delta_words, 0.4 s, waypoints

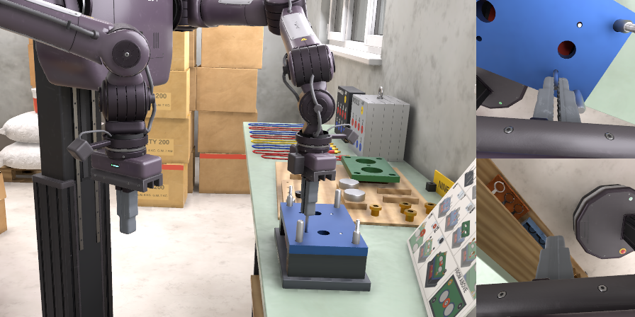R -170 325 778, 0 100 0, -86 0 52, 0. L 152 352 959, 0 100 0, 34 0 -94, 4. Base. Camera 491, 1 26 97, 100 -3 0

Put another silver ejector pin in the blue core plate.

R right 0 open 1 L down 4 cw 1 close 4 B500500500
